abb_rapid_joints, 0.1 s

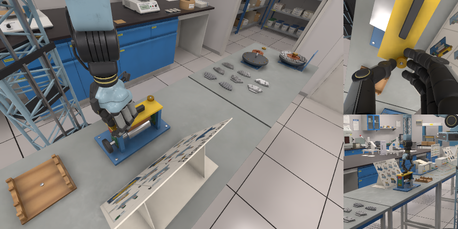R joints 29 57 0 124 31 -1 -48, 479 -231 181, 0 0 -100, 98 -20 0, 23, tips 0 -22 175, 30 15 176, 0 24 179, -30 14 176. Torso joints 882. Camera 700 -562 626, -8 70 -71, 97 20 9
MoveAbsJ [29.2,56.8,0.4,123.9,30.6,-0.7,-47.7], vmax, fine, tool0;
g_MoveTo 22.7;
Set_thumb [0.0,-21.7,174.9];
Set_index [30.3,14.6,176.5];
Set_middle [0.0,24.3,179.2];
Set_ring [-30.3,14.3,176.1];
Set_torso [882.2];

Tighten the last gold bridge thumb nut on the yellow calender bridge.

MoveAbsJ [30.3,56.9,1.7,123.9,47.5,-1.8,-37.1], vmax, fine, tool0;
g_MoveTo 7.9;
Set_thumb [0.0,-11.9,171.6];
Set_index [30.3,14.5,176.5];
Set_middle [0.0,12.3,175.8];
Set_ring [-30.3,14.1,175.4];
